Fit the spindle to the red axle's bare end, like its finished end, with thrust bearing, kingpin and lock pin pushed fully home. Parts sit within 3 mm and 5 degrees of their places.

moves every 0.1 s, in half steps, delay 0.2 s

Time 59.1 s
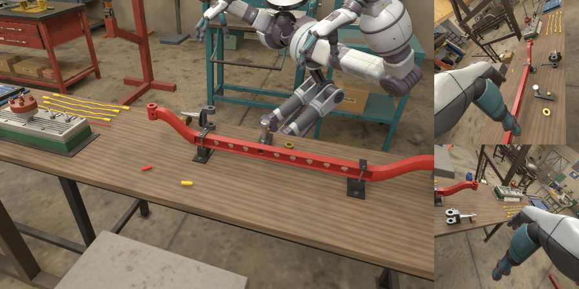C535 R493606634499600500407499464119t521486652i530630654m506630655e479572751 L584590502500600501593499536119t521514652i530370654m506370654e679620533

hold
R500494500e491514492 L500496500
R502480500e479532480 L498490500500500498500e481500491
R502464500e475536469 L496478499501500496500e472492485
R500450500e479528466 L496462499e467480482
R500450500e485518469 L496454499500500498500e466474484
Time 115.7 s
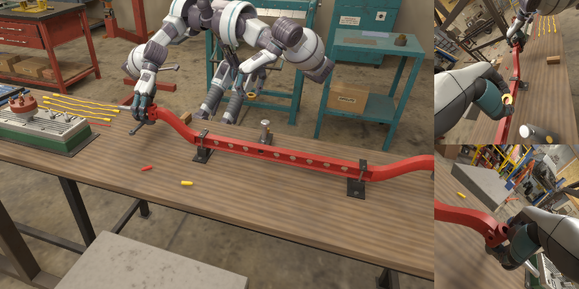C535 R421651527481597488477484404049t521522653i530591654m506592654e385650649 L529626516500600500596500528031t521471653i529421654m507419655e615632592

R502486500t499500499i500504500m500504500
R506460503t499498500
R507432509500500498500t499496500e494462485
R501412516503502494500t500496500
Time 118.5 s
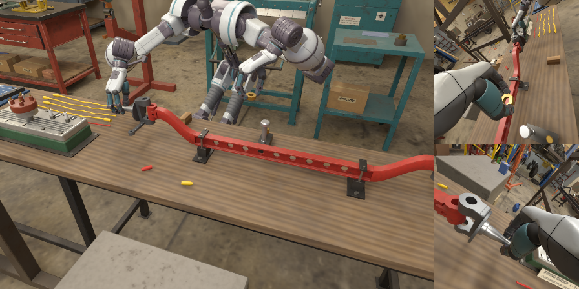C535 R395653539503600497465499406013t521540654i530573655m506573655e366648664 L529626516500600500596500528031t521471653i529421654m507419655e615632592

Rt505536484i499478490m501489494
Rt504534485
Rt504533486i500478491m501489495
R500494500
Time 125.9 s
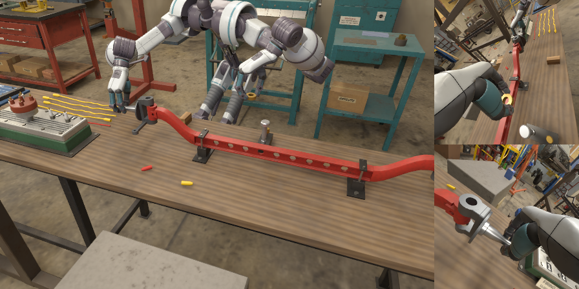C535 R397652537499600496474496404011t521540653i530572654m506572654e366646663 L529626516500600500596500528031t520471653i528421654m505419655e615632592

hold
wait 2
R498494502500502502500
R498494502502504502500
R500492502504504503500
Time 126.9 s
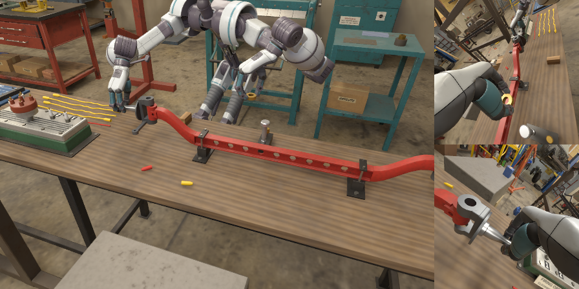C535 R397651537497600498471497404010t521541653i529571654m506572655e367645662 L529626516500600500596500528031t520471653i528421654m505419655e615632592

R500492500504506503500
R502492500504506503500
R502490500502506502500
R502490500501506504500
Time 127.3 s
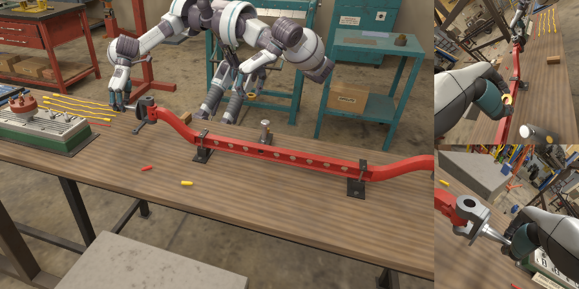C535 R397650537494600500467498405010t520541652i529571654m506573655e368643660 L529626516500600500596500528031t520471653i528421654m505419655e615632592

R502490500503506505500t505526491m500488494
R504490501
R508492499502504502500
R513492496
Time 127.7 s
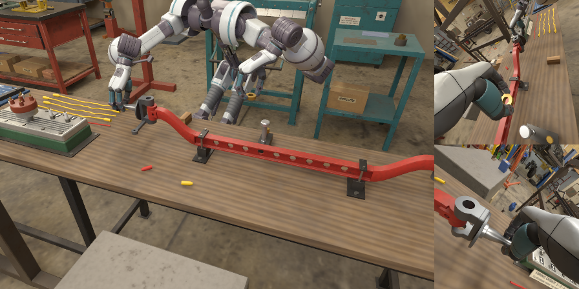C535 R397649537492600502464499407011t519541652i529571654m506573655e368642658 L528626516500600500596500528031t520471653i528421654m505419655e615632592

R515492494
hold
hold
R508492499
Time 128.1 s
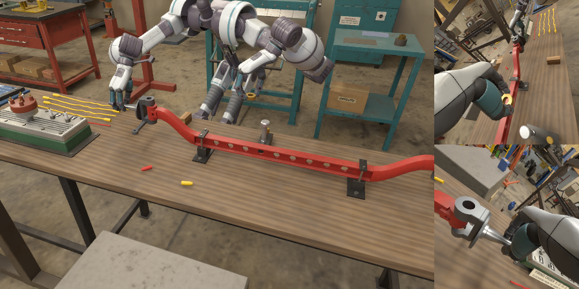C535 R398649537491600503463499407010t519541653i529571654m505573655e369641657 L528626516500600500596500528031t520471653i528421654m505419655e615632592

Rt507526490
R504494499
R502494498500498500500
R499494496500494500500
R495494493498494498500
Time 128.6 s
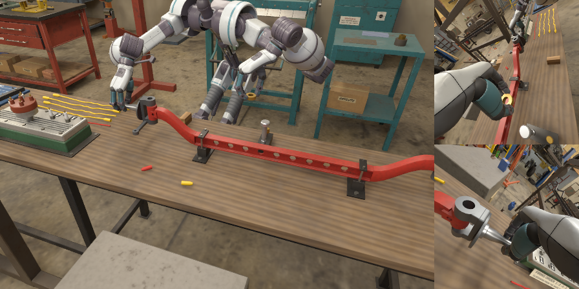C535 R399649537491600503463499407010t519541653i529571654m505573655e370641657 L528626516500600500596500528031t520471653i528421654m505419655e615632592

R491494494498494498500
R489496496500496500500
R486496500
R491496505500504500500
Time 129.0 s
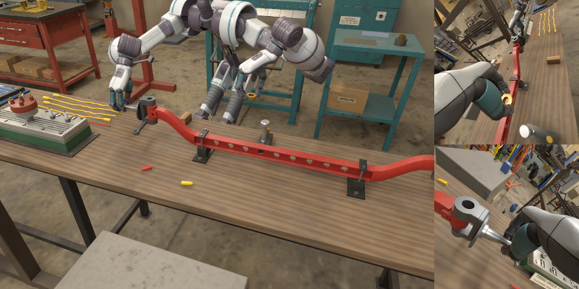C535 R398649535492600502467499405010t520541652i529570654m506573655e369641657 L529626516500600500596500528031t520471653i528421654m505419655e616632592

R496494511500510500500 Lt505463488m501515494
R502496514500514500500
R504496515500514500500
R506496515500514500500
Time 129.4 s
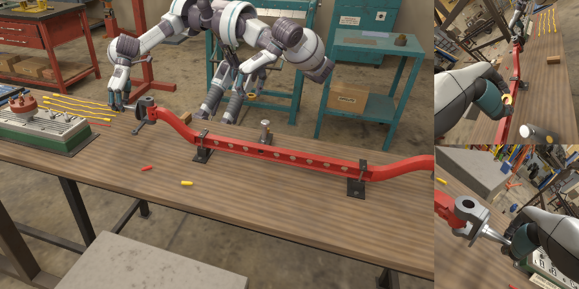C535 R397649536492600502466499406010t520541652i529571654m506573655e369641658 L529626516500600500596500528031t520471653i528421654m505419655e615632592

R506494515500514500500
R506494515500514500500e494488501
R506496515500514500500e490480500
R506494515500514500500e488476500
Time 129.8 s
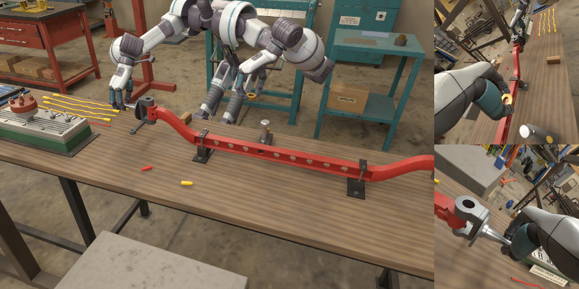C535 R398649539492600502458499409010t520541652i529571654m506573655e369642658 L529626516500600500596500528031t521471653i528421654m505419654e615632592

R506494515502512500500e492478499
R506492513502512500500e492478499
R506490511500512500500e492478499
R509492508500510500500e494478497
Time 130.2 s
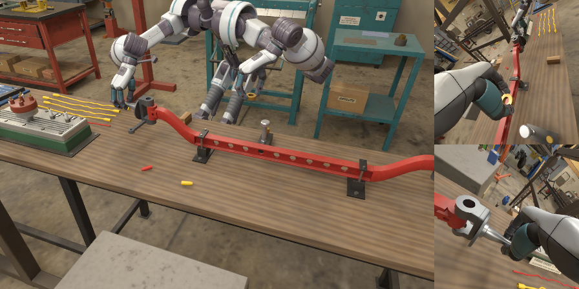C535 R399649542492600503450499414010t521541652i529571654m506573655e367639659 L529626516500600500596500528031t521471653i528421654m505419654e615632592

R510490502e497476493
R513494496e502482490
R514494492500502500500t507526491i500486495m501488494e506492491
R512492492e508494491
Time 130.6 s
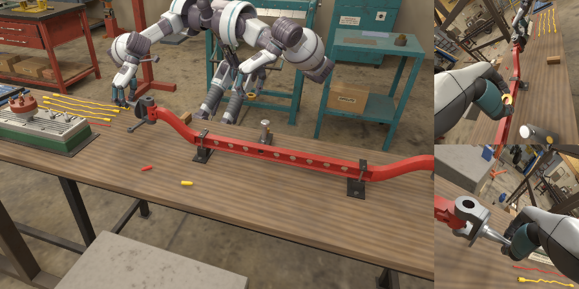C535 R400649543492600503445499417010t520541652i529571654m506573655e366635659 L528626516500600500596500528031t521471653i528421654m505419654e615632592

Re505496495
R504494499
hold
hold
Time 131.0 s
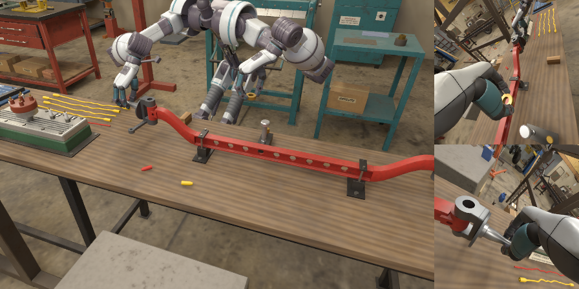C535 R402649542492600504444499417010t520541653i529571654m506573654e366634657 L529626516500600500596500528031t521471653i528421654m505419654e615632592

hold
R500494498500498500500
R499494496500494500500
R497494493500492500500
R497494493500490500500
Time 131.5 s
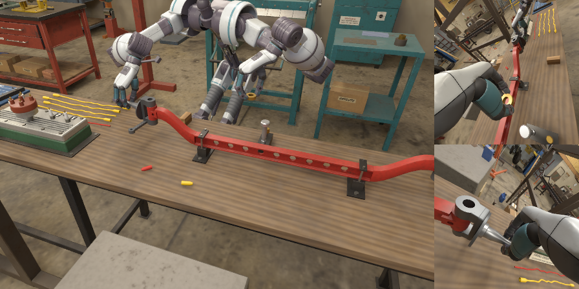C535 R402649542492600503445499417010t521541653i529571654m506572654e366634657 L529626516500600500596500528031t521471653i528421654m505419654e615632592

R497494495500490498500
R497494495498492498500
R495494495498492500500
R495494493500492500500
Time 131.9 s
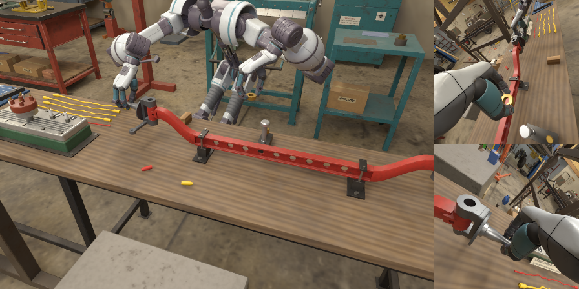C535 R401649540493600503451499413010t522541653i529571654m506572654e366634658 L529626516500600500596500528031t521471653i528421654m505419654e615632592

R495496495500492500500
R495496495498492500500
R495496495498492500500
R495494495500492500500
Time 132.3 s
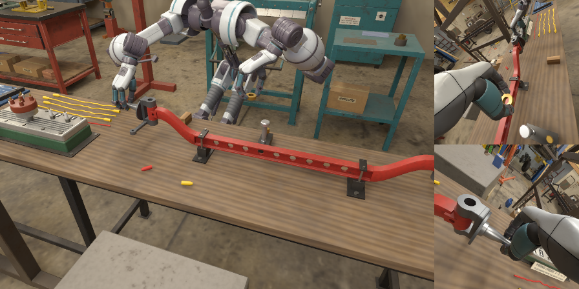C535 R401649539493600502456499410010t522541653i529571654m506572654e365634658 L529626516500600500596500528031t521471653i528421654m505419654e615632592

R495496495500492500500
R495496495500492500500
R493496495500492498500
R492494497500492498500t503525491
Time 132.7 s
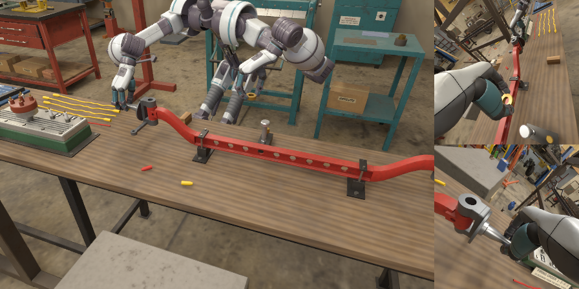C535 R400649538493600501462499407009t523541653i529571654m506572654e365634659 L529626516500600500596500528031t521471653i528421654m505419654e615632592

R496496497500494500500
R502496498498494500500
hold
R502496502500500500500
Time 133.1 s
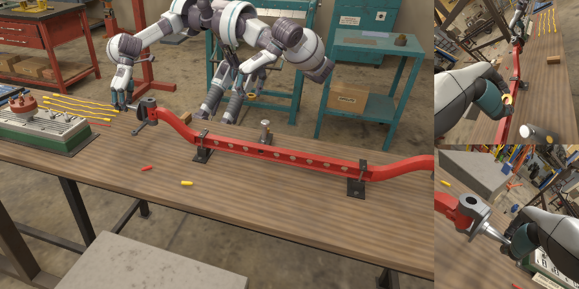C535 R400649536493600501468499405009t523541653i529571654m506571654e365634659 L529626516500600500596500528031t521471653i528421654m505419654e615632592

R500494502
Re498494500
Rt502525491
hold
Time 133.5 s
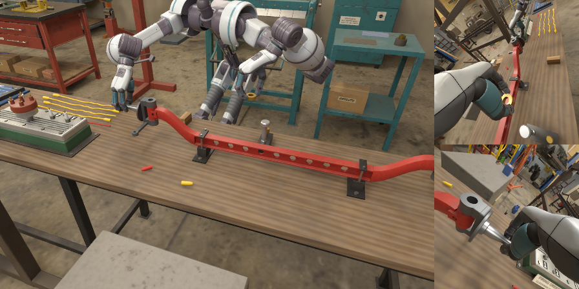C535 R400649536493600501469499405009t523542653i529571654m506571654e365635659 L529626516500600500596500528031t521471653i528421654m505419654e615632592

hold
R500496502500498500500
R498496502500496500500
R498496502500496500500
R498494502500496500500t501525491
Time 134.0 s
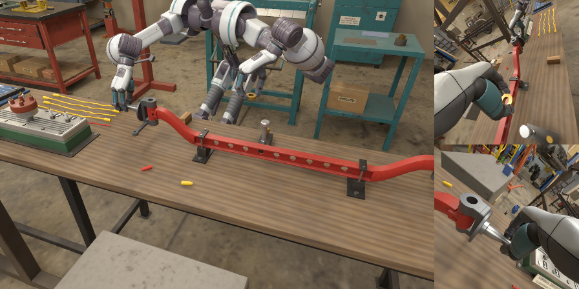C535 R400649536493600501469499405009t523542653i529571654m506571654e365634659 L529626516500600500596500528031t521471653i528421654m505419654e615632592

R497494504500496500500
R497494504500494500500
R495496505
R493496505500496500500
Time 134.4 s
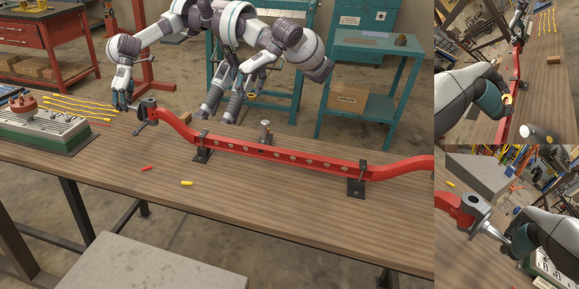C535 R400649536494600501472499404009t523542653i529571654m506571654e364634660 L529626516500600500596500528031t521471653i528421654m505419654e615632592

R493496507t499524491i501484493
hold
R504496503
R508494499
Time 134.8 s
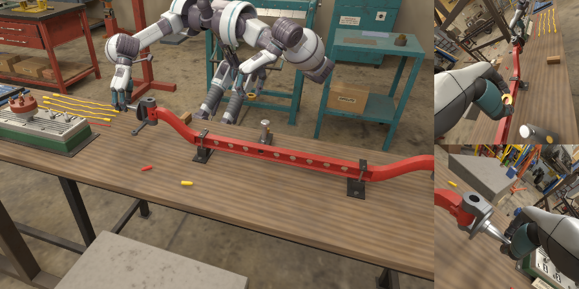C535 R399650537494600500475499403009t523542653i529572654m506571654e363635661 L529626516500600500596500528031t521471653i528421654m505419654e615632592

Ri499485494
R506492499 Lt503463488i501522492
hold
hold
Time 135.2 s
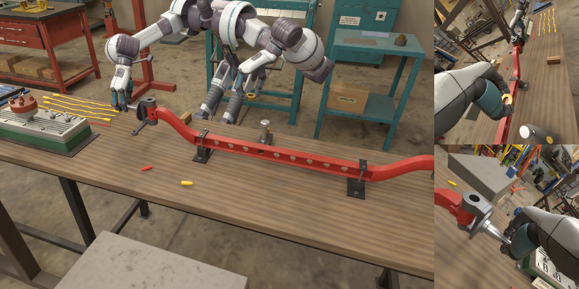C535 R399650537494600501474499403008t523542653i531571654m506570653e363635661 L528626516500600500596500528031t521471653i528421654m505419654e615632592

R502494502500502500500
R502494502500504500500
R502494502500506500500
R500494502500506500500
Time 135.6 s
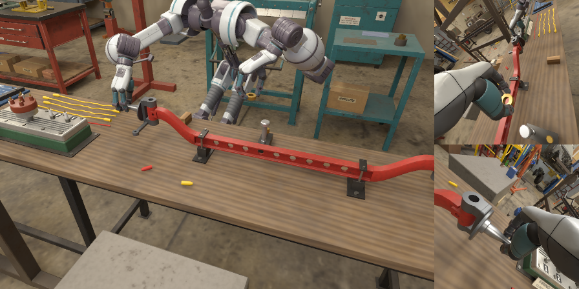C535 R400650536493600501474499403008t523542653i531571654m506570653e364635660 L529626516500600500596500528031t520471653i530422654m505419655e615632592

R500494502500506500500t498524491m500490496
R500494502500506500500
R498494502
hold
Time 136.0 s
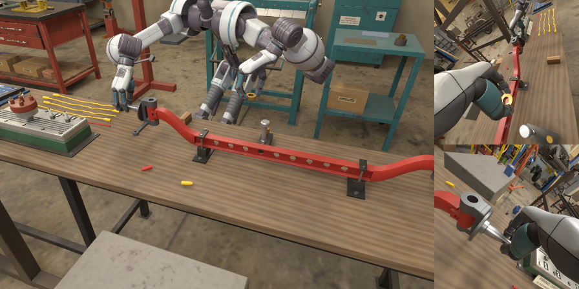C535 R401650536494600501470499404008t523542652i531571654m506571653e365635659 L529627516500600500596500528031t520471653i530422654m505419655e615632592

hold
hold
R495494503500498500500
R493494505500496500500e490494509
R491496505500494500500e490496509
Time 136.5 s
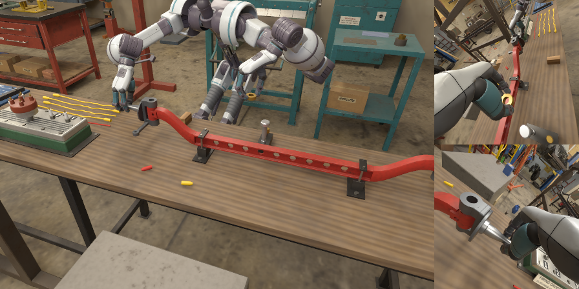C535 R401650536494600501469499405008t522543652i531571654m505571654e365635659 L529627516500600500596500528031t520471653i530422654m505419655e615632592

R491496507e492500509 Lt505463488
R491496507500498500500e495502507
Re495498505
R491494505
